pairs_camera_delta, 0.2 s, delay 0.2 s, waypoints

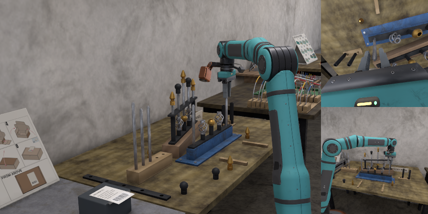R 329 -60 2033, 3 97 23, -55 21 -81, 26. Base. Camera 1410, -3 -97 -23

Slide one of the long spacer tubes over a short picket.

position x=+0 y=-3 z=+0 rotation rx=-0.1 ry=+0.4 rz=+0.4 | base forward=+0 left=+0 turn_left=+0.0
